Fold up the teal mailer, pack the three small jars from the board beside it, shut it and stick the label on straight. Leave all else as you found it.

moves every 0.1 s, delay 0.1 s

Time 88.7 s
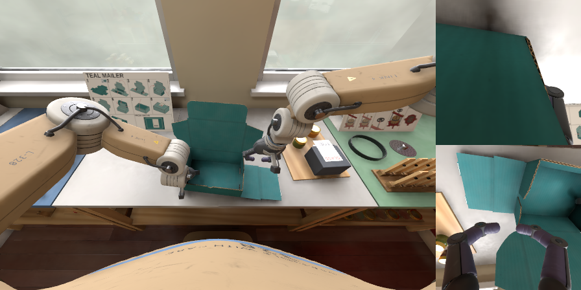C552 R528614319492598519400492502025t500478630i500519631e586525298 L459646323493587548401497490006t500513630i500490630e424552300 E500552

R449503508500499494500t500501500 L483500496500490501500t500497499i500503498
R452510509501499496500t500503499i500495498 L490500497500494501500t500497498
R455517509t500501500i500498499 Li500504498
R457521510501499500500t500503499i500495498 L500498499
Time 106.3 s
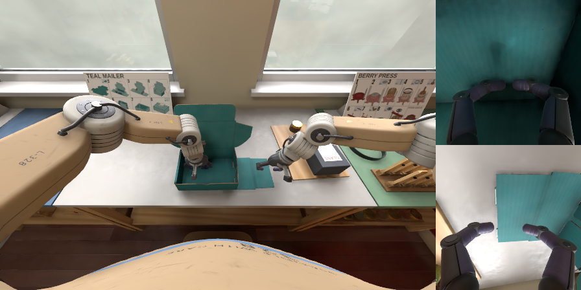C552 R550644326485597517401485496046t500468630i500531631e602551290 L473650332500598519400500499010t500515625i500488626e433551300 E500552

R496508499500500498500 Li500497504
R495504499 Lt500502504
R492501499 Li500496504
R492499499
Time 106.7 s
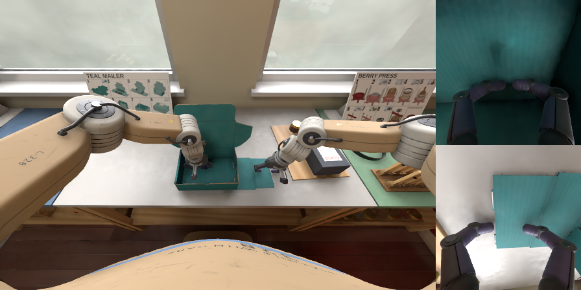C552 R549648326488598517401488496046t500468630i500531631e599554291 L473650331500598519400500499010t500515625i500488626e433551300 E500552

R492498499
R493496499499499506500t500502499
R496493499498498516500t500504499
R499490499497496524500t500506498
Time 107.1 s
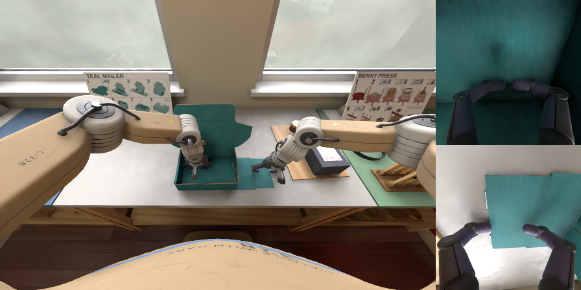C552 R547648326485598516401486496051t500463631i500531631e599554291 L473650332500598519400500499010t500515625i500488626e433551300 E500552

R500486499496495529500t500508498
R500483500495496531500t500509498
R499479500494497532500t500510498e517504483
R496475501494497532500t500511498
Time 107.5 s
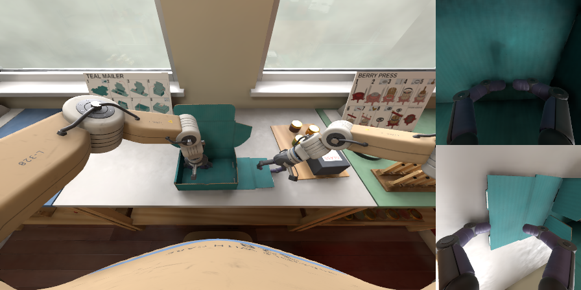C552 R547643325449586509414450494052t500463631i500531631e612555281 L473650332499598519400500499010t500515625i500488626e432551300 E500552

R492473501495497531500t500511498
R487474500496498527500t500509499
R482475500496499521500
R480484500497500514500t500501502
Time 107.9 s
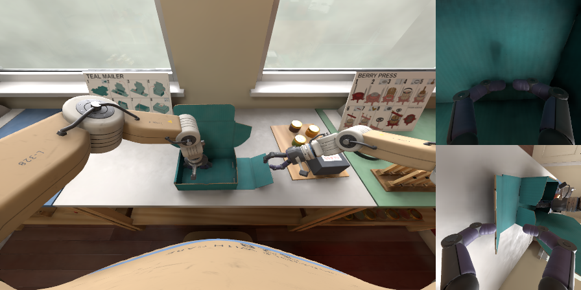C552 R545632326418558501442418497041t500474627i500531631e614558278 L473650332500598519400500499010t500515625i500488626e432551300 E500552

R482498499498500507500t500498503
R485510498499500502500t500496503
R486519498500500499500t500494503
R489511499501500498500t500495502
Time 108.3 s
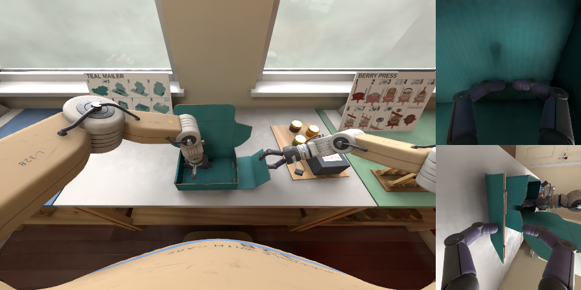C552 R538631326412547499453412500041t500474629i500531631e611562279 L473650332500598519400500499010t500515625i500488626e432551300 E500552

R490495499501500498500
R487479499500500497500t500498501
R481470499500500496500t500499501
R473467499500500496500
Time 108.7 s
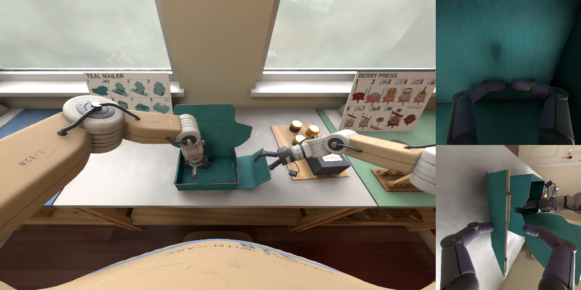C552 R534630326414551499449414499047t500468631i500531631e611562279 L473650332500598519400500499010t500515625i500488626e432551300 E500552

R467468499500500496500
R461472499500500495500e489489515
R455478499500500495500e482492518
R456487498500500496500t500501500e477496519
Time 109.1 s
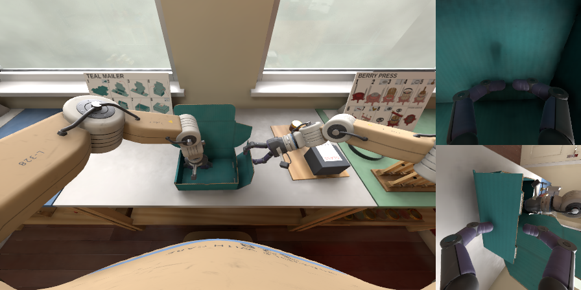C552 R521617326417556499444417499048t500467632i500531631e609557283 L473650332500598519400500499010t500515625i500488626e432551300 E500552

R457494498500500496500t500502500
R484498499500500497500
R533501500
R568505500
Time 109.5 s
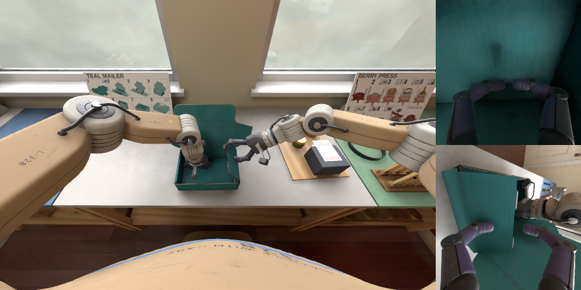C552 R507615325421561499439421499046t500468632i500531631e602555289 L474650331500598519400500499010t500515625i500488626e433551300 E500552

R578509500500500500500
R574513500500500499500t500500499
R569518500500500497500
R546528500500499497500
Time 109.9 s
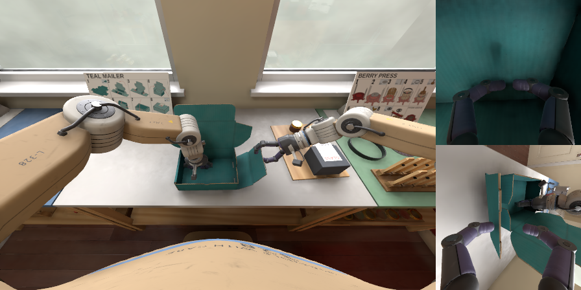C552 R538619326421562499438421499046t500469632i500531631e616552279 L473650332500598519400500499010t500515625i500488626e432551300 E500552

R519543500t500500499
R495541499
R479520499500500502500
R471499498e493505505
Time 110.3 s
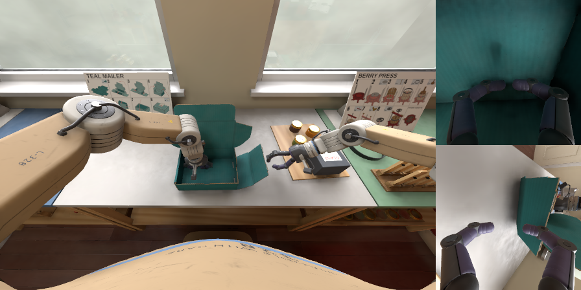C552 R549634326423563498437423499046t500469630i500531631e613558279 L473650331500598519400500499010t500515625i500488626e432551300 E500552

R468484498e498496503
R466477499500501500500e498495504
R464477499e495496506
R463481499
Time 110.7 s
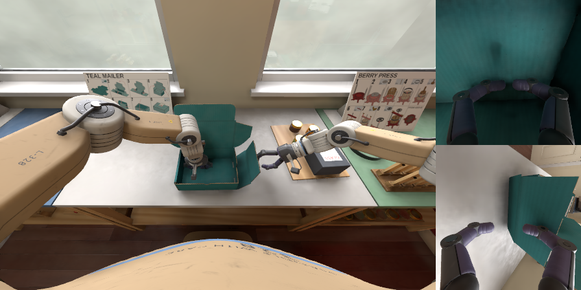C552 R536630326421562499438421499046t500469630i500531631e611558281 L473650332500598519400500499010t500515625i500488626e432551300 E500552

R464486499
R466488499502500495500
R472490499505500484500
R477494499507501476500
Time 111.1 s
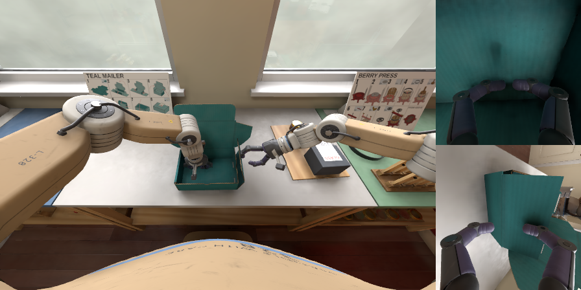C552 R521624326423564500436423499046t500469630i500531630e607557285 L473650331500598519400500499010t500515625i500488626e432551300 E500552

R479499499510502473500
R480503498512503472500
R482508497512504473500
R486513496512505473500
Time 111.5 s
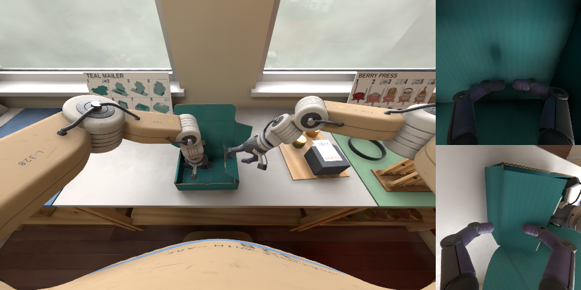C552 R512624326453587512412453492045t500469630i500530630e593549295 L473650331500598519400500499010t500515625i500488626e433551300 E500552

R490516496512506473500e429491515
R494513496509506480500e443493508
R498506498505503490500i500502502e471499502
R500503499e490502500
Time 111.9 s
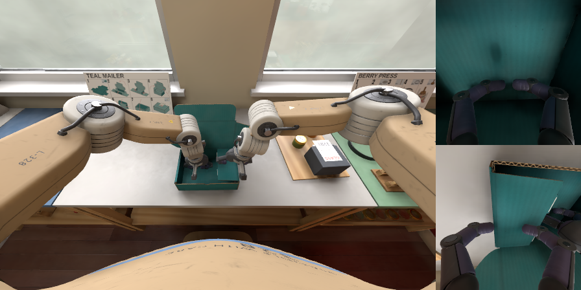C552 R509629325486595529401487495045t500468630i500530630e568545302 L474650331500598519400500499010t500514625i500487626e433551300 E500552

hold
Ri500502502 Li500497504
Ri500502502
hold
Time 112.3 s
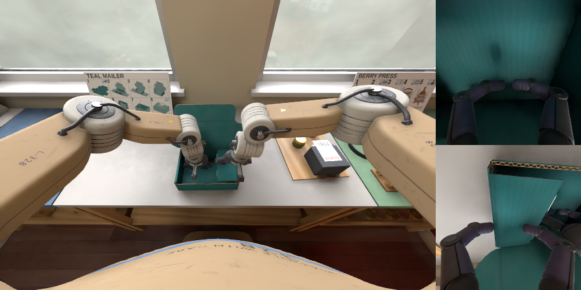C552 R509630325489594531401490495046t500469630i500531630e566545302 L473650332500598519400500499010t500514625i500488626e433551300 E500552

Rt500498501i500499501
R501508498503502496500i500495500
R501517496507504491500e471507498
R501523496510503492500i500494499e472510497
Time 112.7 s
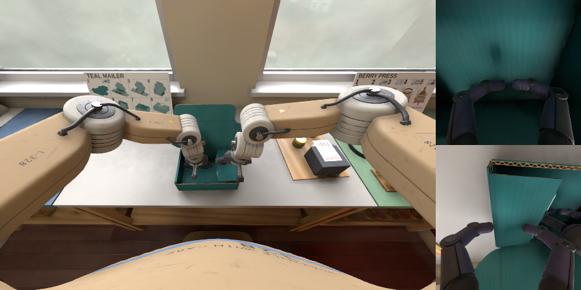C552 R509631325491594533400492496047t500467631i500530631e564546302 L473650332500598519400500499010t500515625i500488626e433551300 E500552

R502523498510501496500i500494500
R503521498507501499500t500502500i500499500
R504519499504501500500t500504499i500496499
R504514499502500500500t500505498i500496498
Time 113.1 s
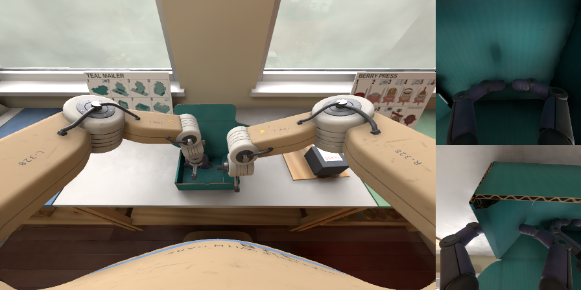C552 R510640325499589545400500499041t500467631i500525630e556551300 L474650332500598519400500499010t500514625i500487626e433551300 E500552

R505510499
R505507499t500504499i500495499
R504503500i500495500
R504501500t500503500i500495500
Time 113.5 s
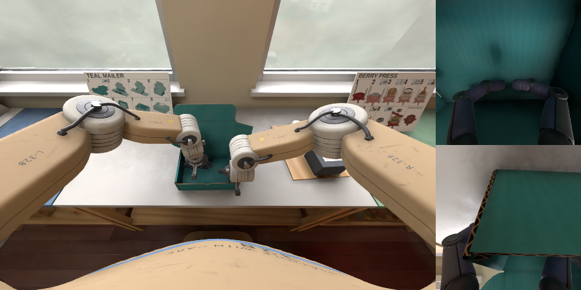C552 R511645325499588547400500499034t500472629i500522629e557554299 L474650332500598519400500499010t500514625i500487626e433551300 E500552

R504500499t500503499i500494499
R504499499t500504499i500492498
R505500500t500504499i500491497
R505500500i500490497
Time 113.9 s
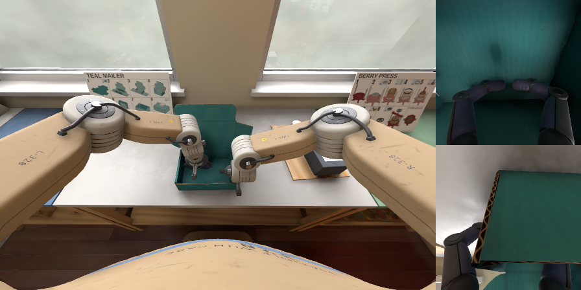C552 R512646325499588547400499499029t500476628i500521630e558555299 L474650332500598519400500499010t500514625i500487626e433551300 E500552

Rt500503499i500489496
Rt500503499i500488495
Ri500487495
Rt500503499i500486494
R505500500i500485494
Rt500503499
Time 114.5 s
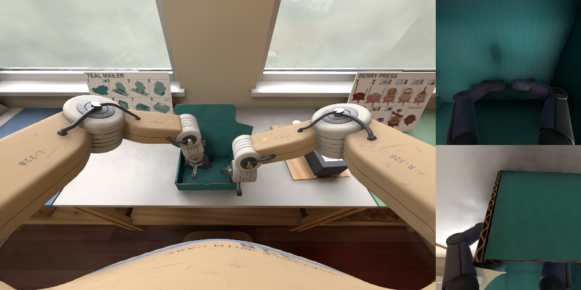C552 R513646325499588547400499499024t500480628i500521630e559555300 L474650332500598519400500499010t500514625i500487626e433551300 E500552

Rt500503499i500483493
Rt500504498i500483492
R504501500501500499500i500482491
R504502500502500499500t500505498i500481491
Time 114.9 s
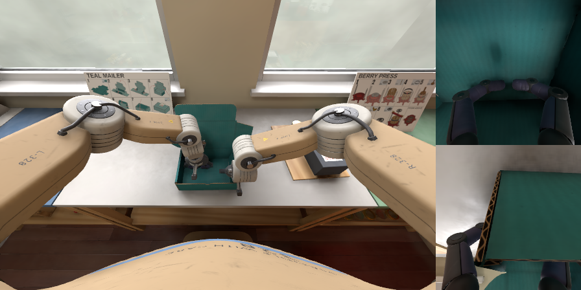C552 R513646325499588547400499499024t500481628i500521630e559555300 L474650332500598519400500499010t500514625i500487626e433551300 E500552

Ri500481491
hold
Rt500506497i500480490
hold
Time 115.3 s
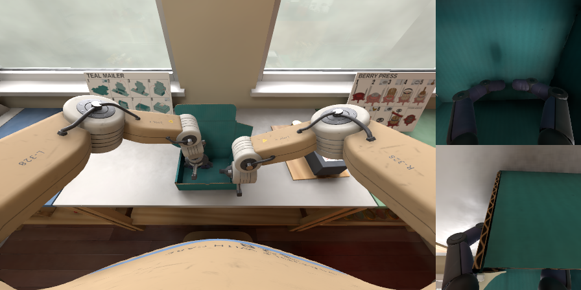C552 R513646325499588548400499499022t500481627i500519629e559555299 L474650332500598519400500499010t500514625i500487626e433551300 E500552

Rt500509496i500478489
Rt500510496
Rt500510497i500480490
Rt500510497i500482491
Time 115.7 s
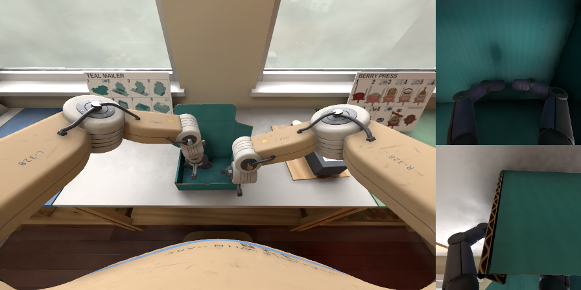C552 R513646325499588548400500499012t500484626i500512628e559555299 L474650332500598519400500499010t500514625i500487626e433551300 E500552

Rt500508499i500488495
Rt500507499i500489495
R500500499501501499500t500506498
R500500499502501497500i500490495
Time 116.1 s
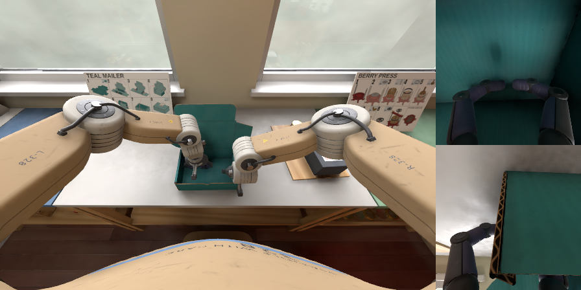C552 R514646325499588548400500499005t500487627i500508628e559555299 L474650332500598519400500499010t500514625i500488626e433551300 E500552

R499501499502501497500t500504498i500491495
R499502499503501499500t500504499i500492496
R500504499504501500500t500503499i500493497
R500506499505500500500i500494497
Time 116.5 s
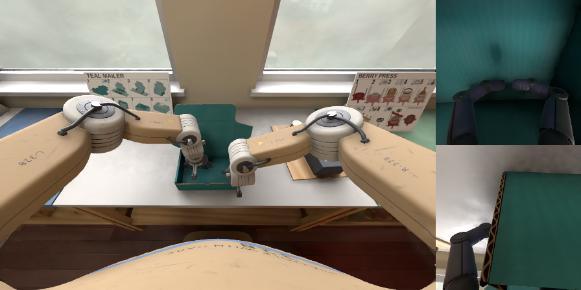C552 R514646325503586551400503500005t500486627i500508628e556556299 L474650332500598519400500499010t500514625i500488626e433551300 E500552

R500507499505500500500
R500507499505500500500i500495498
R500507499505500500500t500503500i500494497
hold
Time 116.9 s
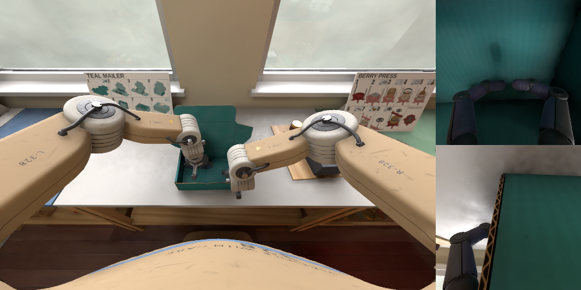C552 R514647326503583556400503500005t500486627i500508628e555558298 L474650332500598519400500499010t500514625i500488626e433551301 E500552

R500507498
hold
hold
hold
